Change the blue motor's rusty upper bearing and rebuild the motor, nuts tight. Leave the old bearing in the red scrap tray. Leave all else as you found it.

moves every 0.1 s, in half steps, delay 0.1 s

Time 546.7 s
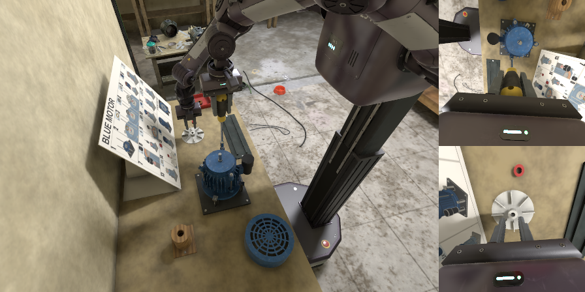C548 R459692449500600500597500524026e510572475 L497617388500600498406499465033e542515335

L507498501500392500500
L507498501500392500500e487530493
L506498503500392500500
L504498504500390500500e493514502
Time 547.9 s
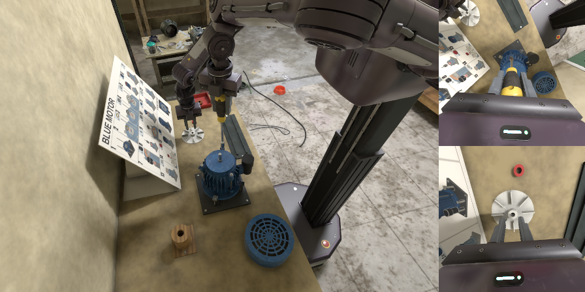C548 R459692449500600500597500524026e510572475 L497617390502600502596499471033e538525330

L499498499499390501500e499502501
L499498499500390500500e497506500
L500498497500392500500e499502501
L500498494500392500500e499502501
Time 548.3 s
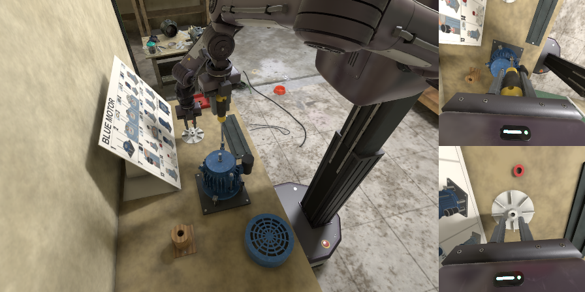C548 R459692449500600500597500524026e510572475 L496617390500600502591499542033e538526329

L501498496500392500500e499500504
L503498494500390500500
L503500494500398500500e493522499
L503506494500436500500
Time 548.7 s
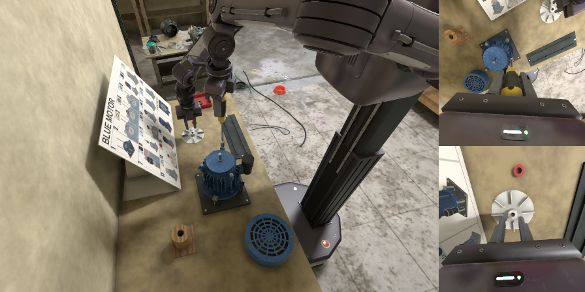C548 R459692449500600500597500524026e510572475 L496617389499600501521499598033e537526329

L503510497500486500500
L504506501500546500500
L506502503501594501500e505480513
L507504504501616501500
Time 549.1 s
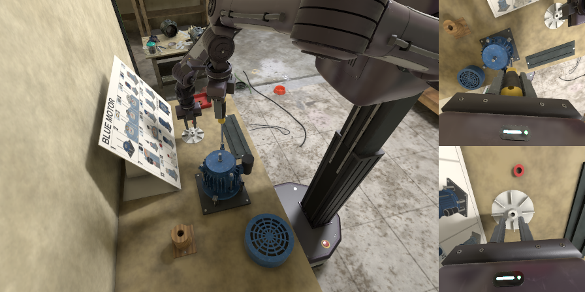C548 R459692449500600500597500524026e510572475 L495618389499600501527499596033e537528329

L507504504500620500500
L509502503500620500500
L507502501501618499500
L508502500501618499500
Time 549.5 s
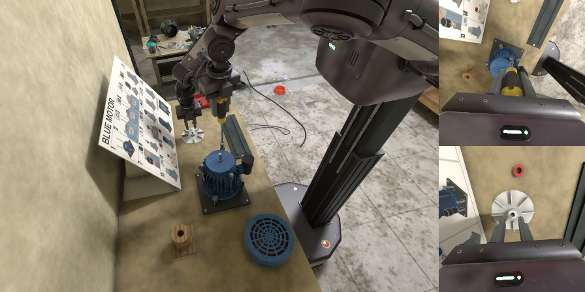C548 R459692449500600500597500524026e510572475 L496618390499600502587500549033e539522331

L511502500500618500500e511472527
L511502497500618500500e514468529
L510502495500618500500e512472531
L510502495499618499500e512474534
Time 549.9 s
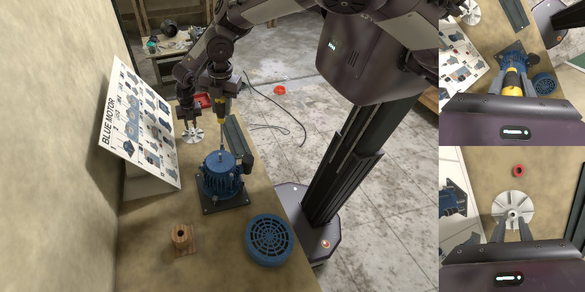C548 R459692449500600500597500524026e510572475 L497618390501600502593500463033e542515335

L508502494499618499500e514476538
L507502493499618499500e512482531
L507502493500618500500e505492521
L505502491500618500500e500500514
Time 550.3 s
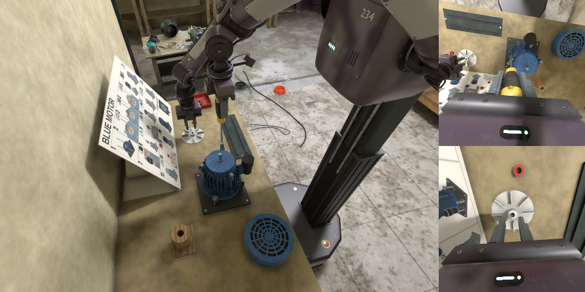C548 R459692449500600500597500524026e510572475 L498618389502600500529500404033e545509341

L503502491500618500500e496504510
L501502493499618499500e495508506
L501502493500618500500e493510504
L500502494500618500500e494508503
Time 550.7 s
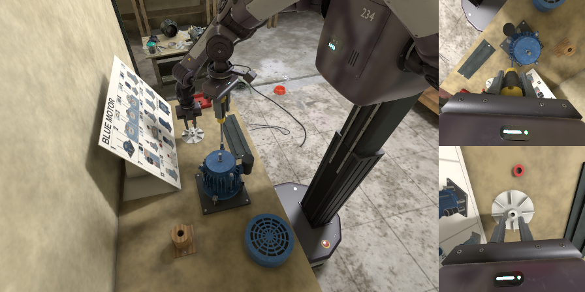C548 R459692449500600500597500524026e510572475 L498618388501600499443500418033e546508342

L500502494500618500500e494508503
L498502496500618500500e496506504
L499502499500618500500e494506503
L499502499500618500500e493508502
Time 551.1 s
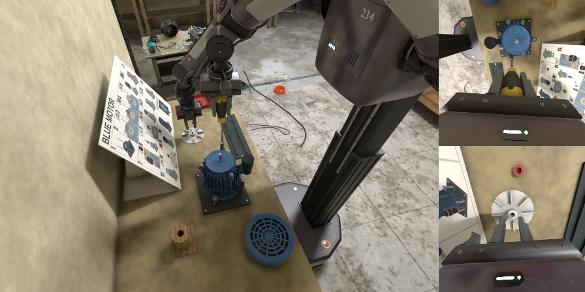C548 R459692449500600500597500524026e510572475 L497618387500600498400500504033e546508341

L499502499500616500500e496506502
L500502500500616500500
L501502501500610500500e506492520
L501502501500570500500
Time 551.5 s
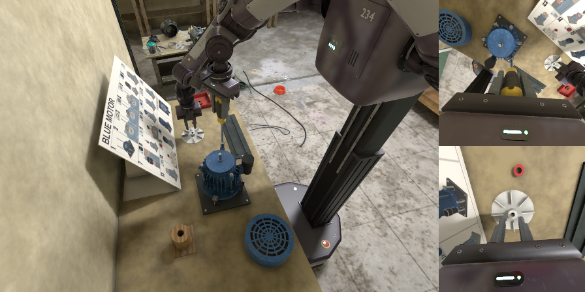C548 R459692449500600500597500524026e510572475 L496618388498600499439499580033e546507342

hold
hold
hold
L504498498
L504494498501492501500
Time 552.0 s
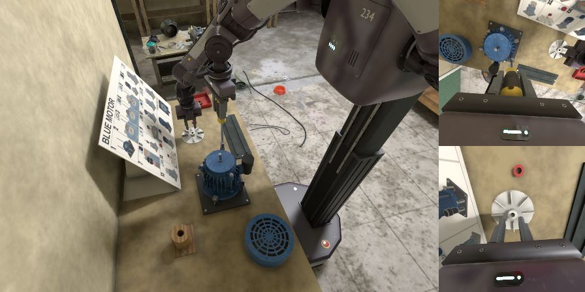C548 R459692449500600500597500524026e510572475 L496618388498600499457500590033e547506344

L506492497500454500500
L507490496500412500500
L507494496500394500500
L507496496500390500500
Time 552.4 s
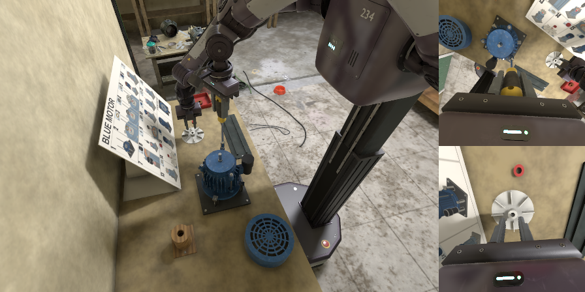C548 R459692449500600500597500524026e510572475 L496618388498600499437500577033e546508341

L507498496499390501500
L507498496499392501500
L508498500500392500500
L507498501500392500500
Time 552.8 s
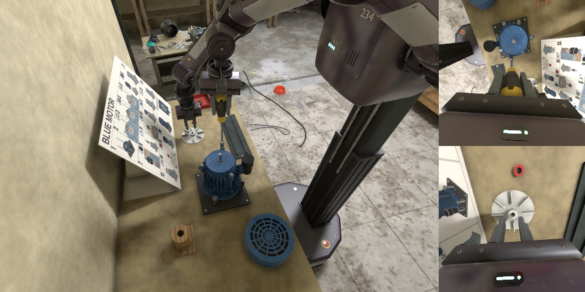C548 R459692449500600500597500524026e510572475 L497617387499600497400499505033e542514336

L507498501500392500500
L507500501500392500500
L507500501500390500500e488528492
L506498503500390500500
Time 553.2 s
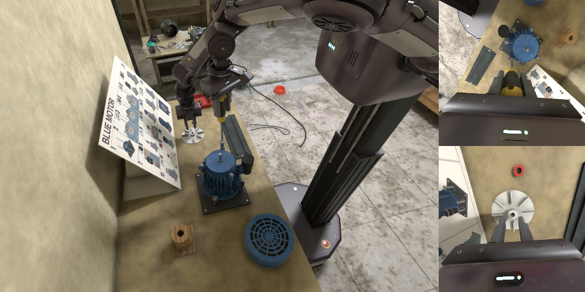C548 R459692449500600500597500524026e510572475 L498617388502600498436500423033e539521332

L506498503499392501500e493516499
L504498501499392501500e496508502
L503498503500390500500e497504503
L502498504500390500500e497508500
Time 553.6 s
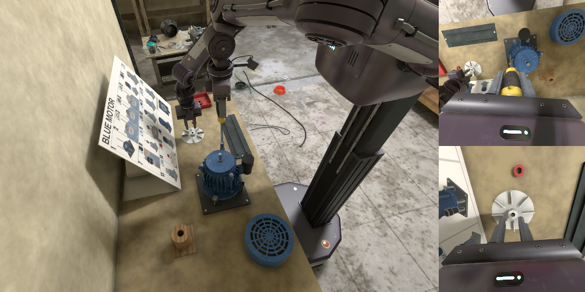C548 R459692449500600500597500524026e510572475 L498617388502600499503499400033e538524331

L500498503500392500500e497508500
L500498500500392500500e499502501
L500498500500390500500e499504501
L500498500499390501500e499506499
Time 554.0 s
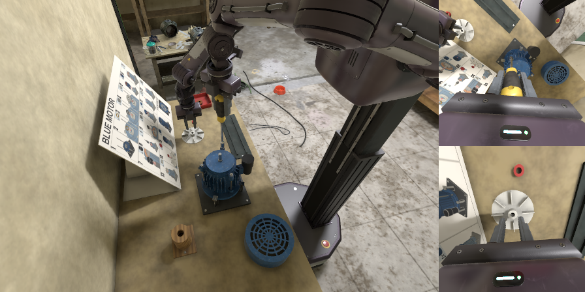C548 R459692449500600500597500524026e510572475 L497617390502600501582499443033e538525330

L500498500500392500500e497508500
L499498499500392500500e497506500
L498498496500390500500e497506500
L498498496500390500500e499500504
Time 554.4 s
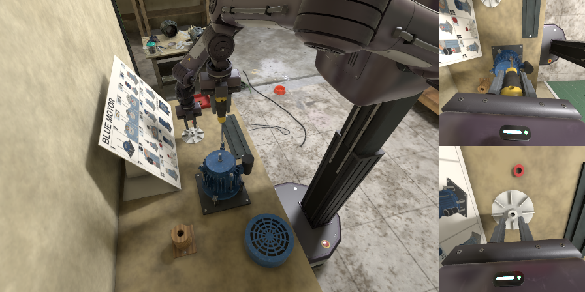C548 R459692449500600500597500524026e510572475 L497617390500600502598499522033e537526329

L501498496500390500500e499502504
L501498496500390500500e500500506
L501498496500392500500
L503498494500400500500
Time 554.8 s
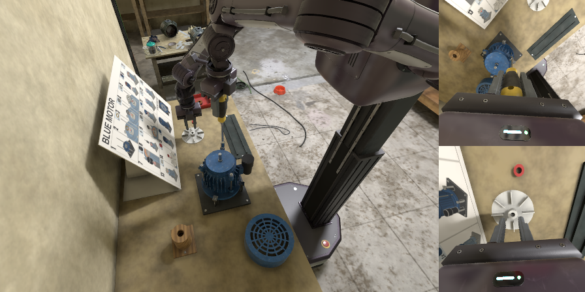C548 R459692449500600500597500524026e510572475 L496617389499600502549499587033e538526329

L503506494500436500500e493518499
L503512497500486500500
L504508501500546500500
L506502503501594501500
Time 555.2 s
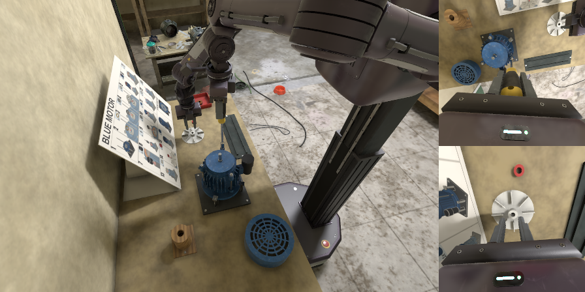C548 R459692449500600500597500524026e510572475 L495618389498600501505499600033e537529328

L507502504501616501500e508474515
L507502504500620500500e506476517
L509502503500620500500e505482518
L508502500500618500500e508478518
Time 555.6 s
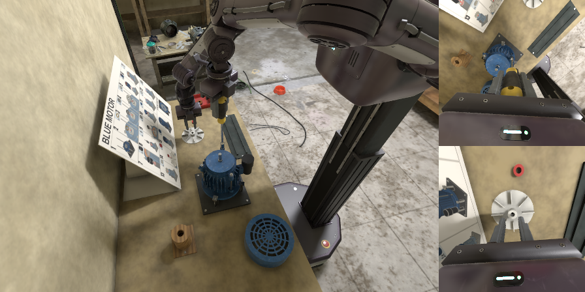C548 R459692449500600500597500524026e510572475 L496618389499600502566499575033e538524330

L508502500500618500500
L510502498500620500500
L510502498500620500500e512470528
L510502495500620500500e514468532
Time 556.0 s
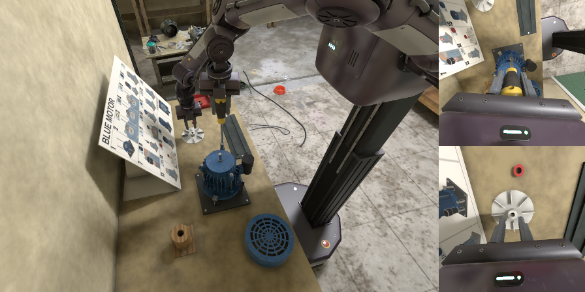C548 R459692449500600500597500524026e510572475 L497618390501600502599500485033e540518334

L510502495500620500500e515472534
L508502494500618500500e515474536
L507502493499618499500e511480532
L507502493500618500500e503492523
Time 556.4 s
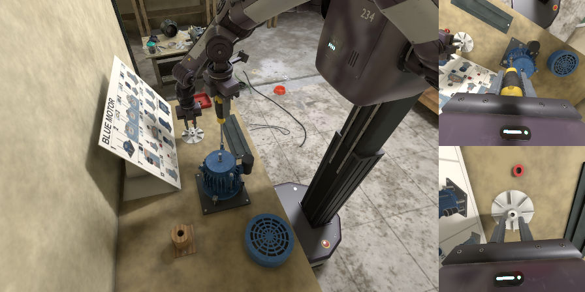C548 R459692449500600500597500524026e510572475 L498619389502600501559500419033e544510340

L504502493500618500500e500500514
L503502491500618500500e496508507
L501502493500618500500e494510503
L501502493500618500500e494506503
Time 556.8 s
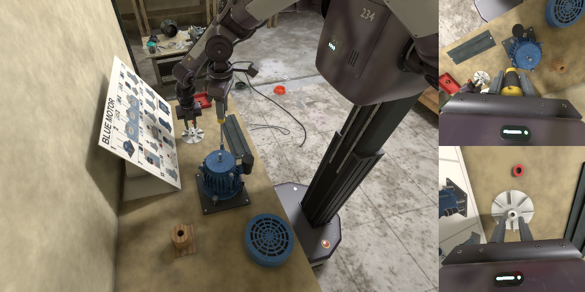C548 R459692449500600500597500524026e510572475 L498619388502600499474500404033e546509342

L500502494500618500500e495506506
L500502494500618500500e494508503
L498502496500618500500e496506504
L499502499500618500500e493510499
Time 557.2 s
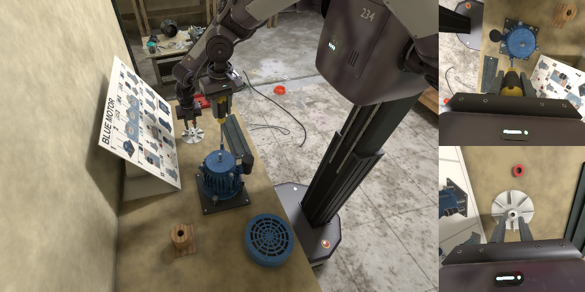C548 R459692449500600500597500524026e510572475 L497619387500600498404500471033e546509342

L499502499500618500500e494508500
L499502499500618500500e494506500
L500502500500618500500
L501502501500610500500
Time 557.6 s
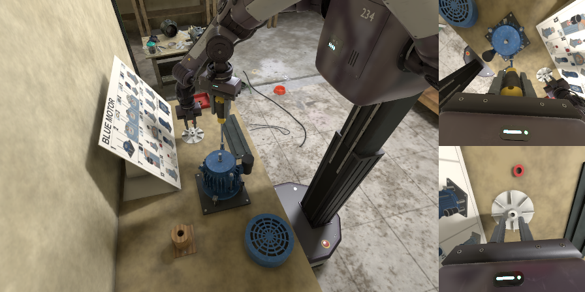C548 R459692449500600500597500524026e510572475 L496619388498600498417499556033e545509341

L501502501500568500500
L503502500500524500500
hold
hold
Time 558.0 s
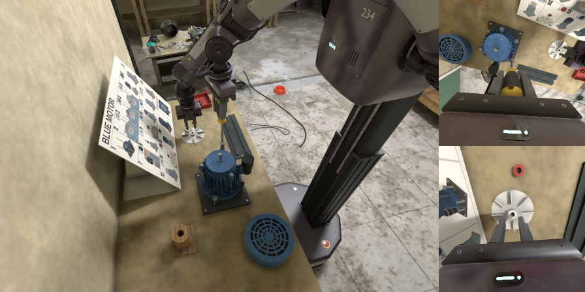C548 R459692449500600500597500524026e510572475 L496619388498600500457499590033e547506344

L504498498
L506494497500490500500
L506492497500448500500
L507490496501406501500
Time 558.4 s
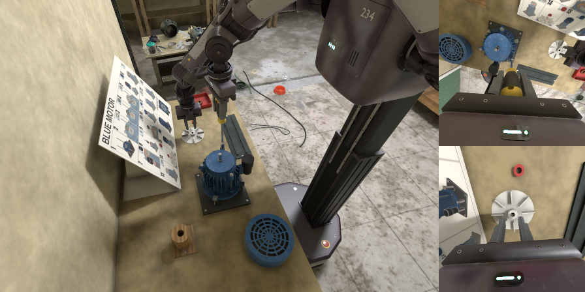C548 R459692449500600500597500524026e510572475 L496618388498600499455500589033e547506344

L507494496499386501500
L507498496500382500500
L508498497500382500500
L508498497500382500500
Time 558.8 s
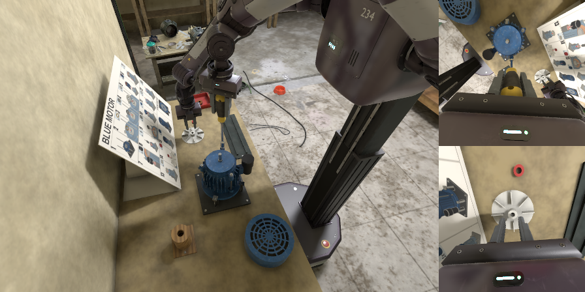C548 R459692449500600500597500524026e510572475 L496617388498600498409499541033e544511338

L508498500500384500500
L507498501500384500500
L507498501500382500500
L507498501499382501500
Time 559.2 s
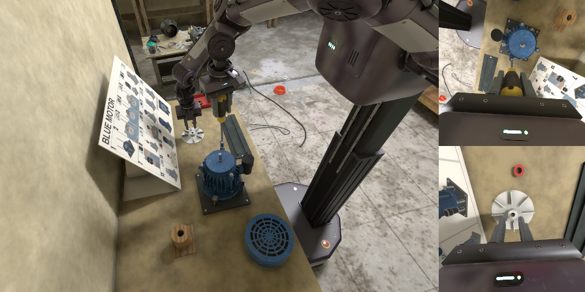C548 R459692449500600500597500524026e510572475 L497617388501600498416500445033e540518334

L506498503499382501500e488530492
L506500503500384500500e494516500
L504498504500384500500e497508503
L503498503500382500500e497508500
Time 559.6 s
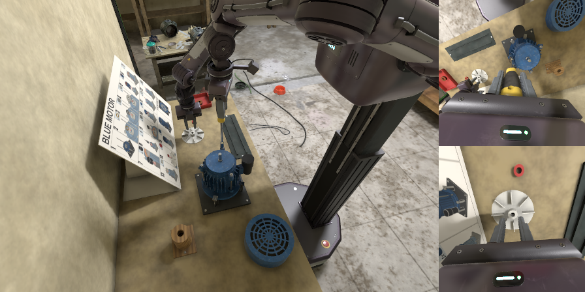C548 R459692449500600500597500524026e510572475 L498618388503600499490499400033e538524331

L502498504500382500500e497506500
L500498503500382500500e496510499
L499498501499382501500e497508497
L500498500500382500500e497510497
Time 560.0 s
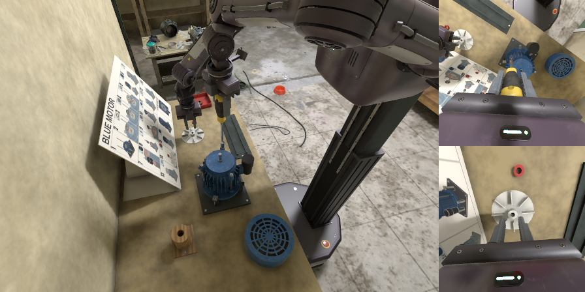C548 R459692449500600500597500524026e510572475 L498617389503600501563499423033e538525330

L500498500500382500500e499504499
L499498499500382500500e499504501
L499498499500382500500e499504501
L500498497500382500500e497504503
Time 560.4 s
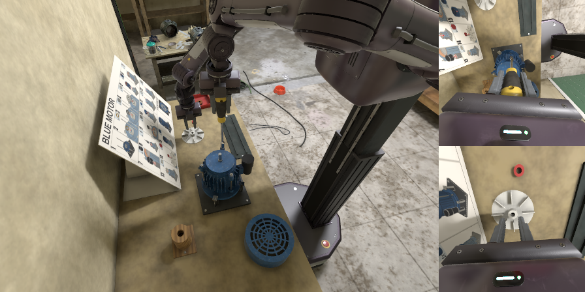C548 R459692449500600500597500524026e510572475 L497617390501600503599499512033e538526329

L498498496500384500500e497504503
L500498494500384500500e499502504
L501498493500382500500e497508503
L503498494500390500500
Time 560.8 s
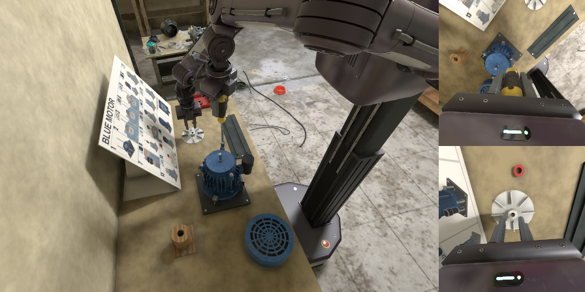C548 R459692449500600500597500524026e510572475 L496617389499600502553499585033e537526329

L504506496500432500500
L503510497500476500500
L503508497
hold
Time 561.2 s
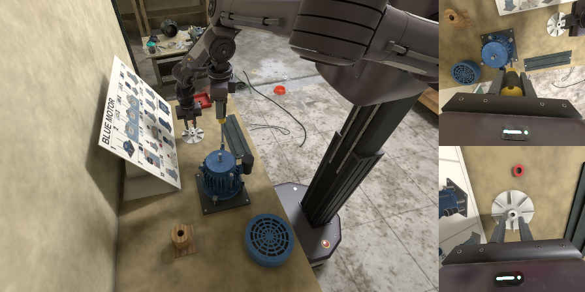C548 R459692449500600500597500524026e510572475 L495619389498600501503499600033e536530328

hold
L504502498500526500500
L503502500500550500500e502488510
L503502500500558500500
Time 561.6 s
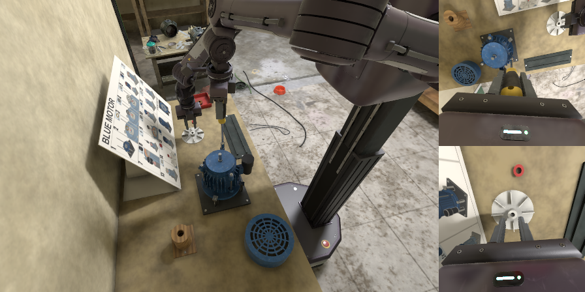C548 R459692449500600500597500524026e510572475 L496619389498600501505499600033e537529328

L506502500500560500500
L506502500500560503500
L507502501499560501500e503486511
L506502500500560500500
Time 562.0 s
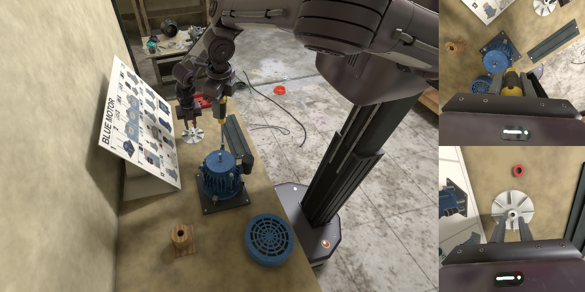C548 R459692449500600500597500524026e510572475 L496619389498600502551499586033e537526329

L506502500500560500500
L507502501500560500500e503486514
L507502501500562500500
L507502501500560500500
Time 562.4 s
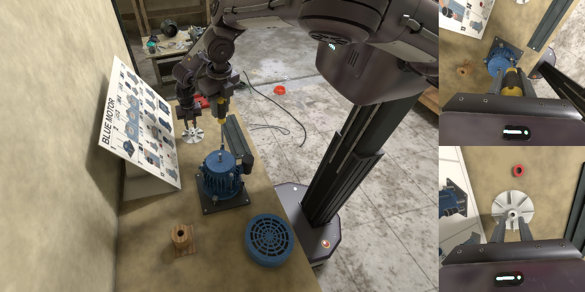C548 R459692449500600500597500524026e510572475 L496619390499600502583499556033e539522331

L507502501500560500500
L507502501501560499500e505486515
L506502500501560499500
L507502498500560500500
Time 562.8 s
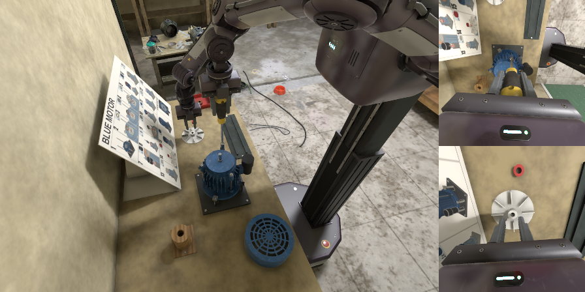C548 R459692449500600500597500524026e510572475 L496619390500600502599499514033e540519333

L507502498500560500500
L507502498501560499500
L506502497501560499500e508486518
L507502496500560500500
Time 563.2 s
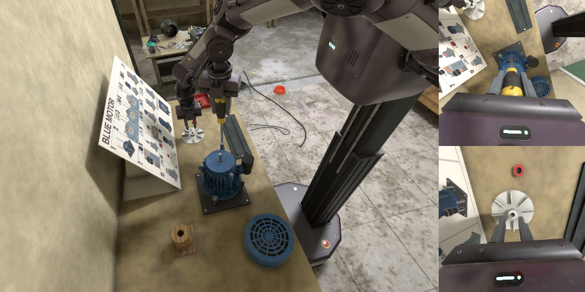C548 R459692449500600500597500524026e510572475 L497619390501600502595499470033e541516336

L508504497500560500500
L507504496500560500500
L505502494500560500500
L505502494500560500500
